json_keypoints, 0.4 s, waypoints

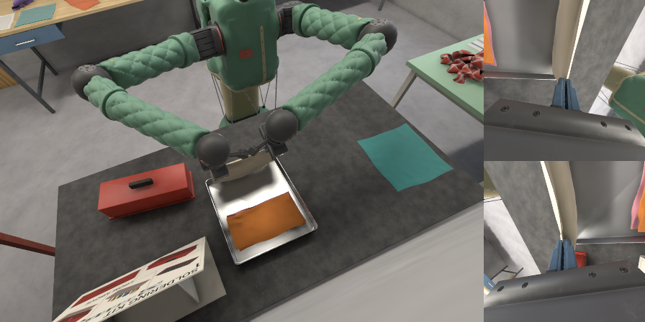R 724 -395 140, -35 0 -94, 94 -1 -35, 2. L 725 -201 138, -35 0 -94, -94 0 35, 2. Base. Camera 1146 -420 805, -52 14 -84, 38 92 -8
{"right": {"points": [765.8, -394.6, 252.9, 713.8, -394.5, 144.2, 734.7, -394.6, 136.5]}, "left": {"points": [767.0, -201.3, 250.5, 714.8, -201.4, 141.8, 735.5, -201.4, 134.2]}, "base": [0.0, 0.0, 0.000]}

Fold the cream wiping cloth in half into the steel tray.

{"right": {"points": [764.2, -394.1, 252.9, 712.5, -394.0, 144.1, 732.5, -394.2, 136.6]}, "left": {"points": [765.7, -201.1, 250.1, 713.8, -201.2, 141.4, 733.8, -201.1, 133.9]}}
